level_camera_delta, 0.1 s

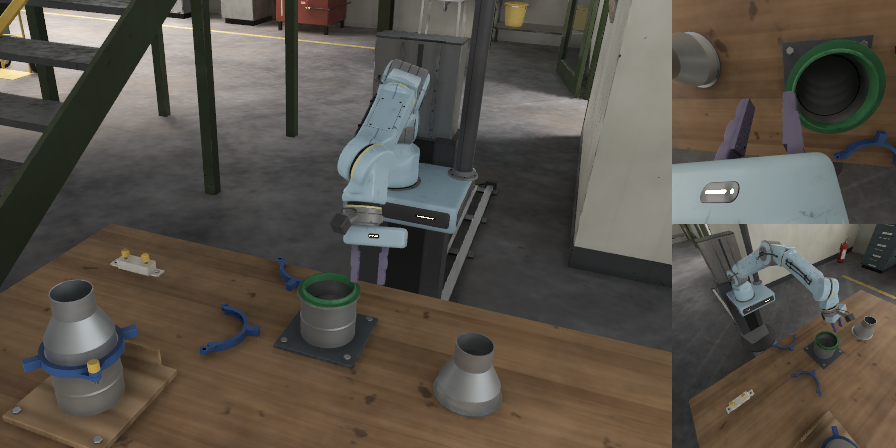R 55 566 901, -5 88 -48, -97 6 22, 34. Camera 706, 1 46 89, 100 -3 0

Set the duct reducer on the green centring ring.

R534494470482493503535
